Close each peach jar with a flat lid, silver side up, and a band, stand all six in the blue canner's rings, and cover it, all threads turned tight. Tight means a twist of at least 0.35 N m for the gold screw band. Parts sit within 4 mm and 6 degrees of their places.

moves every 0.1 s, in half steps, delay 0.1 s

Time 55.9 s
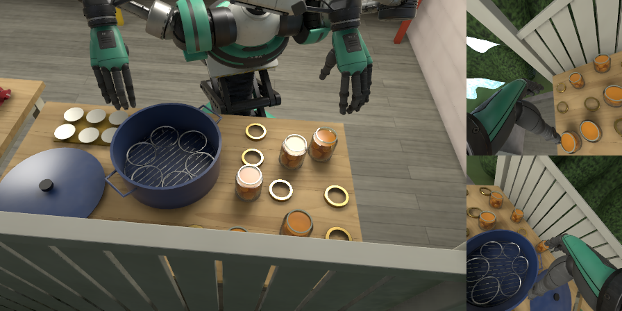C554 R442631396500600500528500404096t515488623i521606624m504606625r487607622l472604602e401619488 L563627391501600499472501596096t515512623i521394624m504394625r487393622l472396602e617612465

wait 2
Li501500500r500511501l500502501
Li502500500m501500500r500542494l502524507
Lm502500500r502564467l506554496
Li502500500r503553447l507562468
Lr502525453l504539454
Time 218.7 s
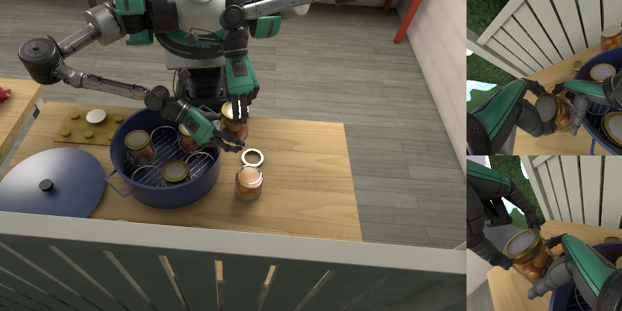C554 R505673401578553533539500408096t515488623i524606624m506606625r490540566l478540559e376640432 L506653402500600500475500597065t515493625i523413626m506412625r490457556l478458551e579596459

Lt501462493i499518499m500520496
Lt501465494i499516499m500519496
Lt501468495i499515499m500518496
Lt501470496i498514500m500516497
R500498503 L500492503t500471496i498513499
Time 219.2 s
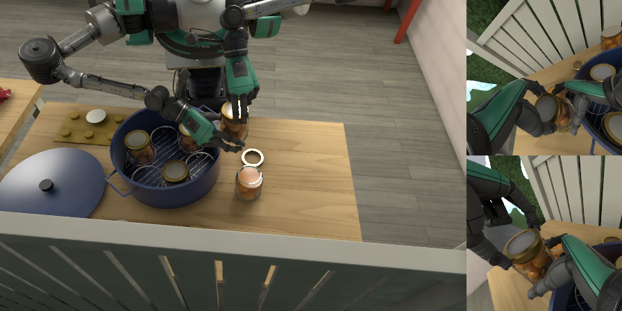C554 R505673401578553533538500408096t515488623i524606624m506606625r490540566l478540559e376640432 L506653402500600500475500597066t515493625i523412626m506412625r490457556l478458551e579596459

Lt501470496
Lt501465494i499516499m500519496
Lt502458491i499519498m500522495
Lt502457491i498520499
Rt500507501i500497501m500497500
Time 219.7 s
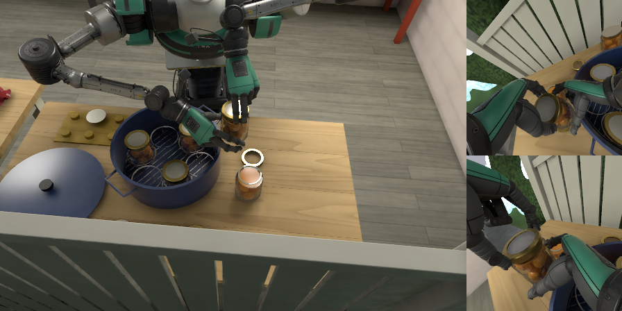C554 R505673401578553533538500408096t515488623i524606624m506606625r490540566l478540559e376640432 L506653402500600500475500597066t515493625i524413625m507412625r490457556l478458551e579596459

R503498503t500512501i500492501m500492500 L500494503500502500500t503458491
R504498504t500515501i500489501m500488500 L500494503500506500500
Rt500512500i500488500m500488500 L500492503500510500500t503457490i498520498
Rt500499500i500489500m500488500 L499492501500510500500
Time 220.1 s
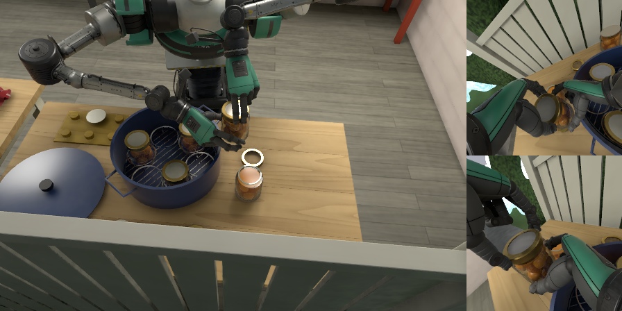C554 R506673402578553533539500408081t515500624i524596626m506596625r490540566l478540559e376641431 L506653402500600500477500597066t515493625i523413626m506412625r490457556l478458551e580597460

Ri500489500m500488500 L497494503500510500500t503459491
Rt500512500i500498500m500498500 L500494503500510500500t502461492i498519498m500522495
Rt501535497i499493500m500494499r500500498l501500498 L501492501500510500500t502462493i498518499m500520496
Rt502552491i499486500m500487498r500500497 L500492500500508500500t501463493i499517499
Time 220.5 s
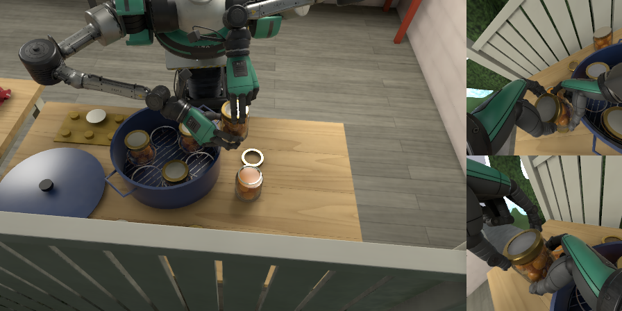C554 R505673402578553533538500408075t516499624i524589626m506589625r490540566l478540559e376641431 L506653402500600500484500599066t515493625i523413626m506412625r490457556l478458551e581598460

R501498501t503552489i498478499m500479496l501501497 L497494503500508500500t501465494i499517499m500519496
Ri498475499m500476496r500500497 L499494504500512500500
Ri498474498m499475495r500500497l501500498 L499494504501528501500
Rt505549488l500500498 L500496503501546501500t501466494
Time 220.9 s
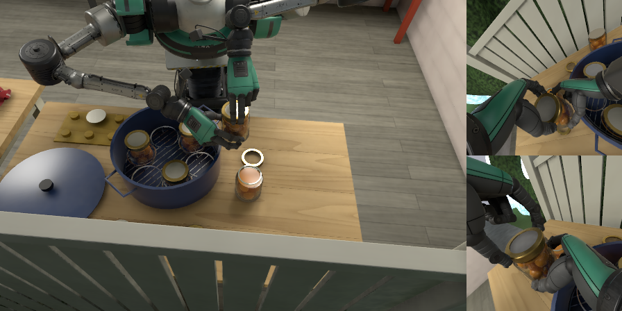C554 R506673402578553533539500408072t514504624i524591625m506591625r490540562l479540556e376641431 L506653402501600499492501600066t515493625i524412626m506412625r490457556l478458551e584600461

Rt505550488r500500497l500500498 L500498503501572501500e546544524
L499498504501592501500t501465494
Rr500501497l500501498 L500496503500602503500e539552520
L500496503500606503500
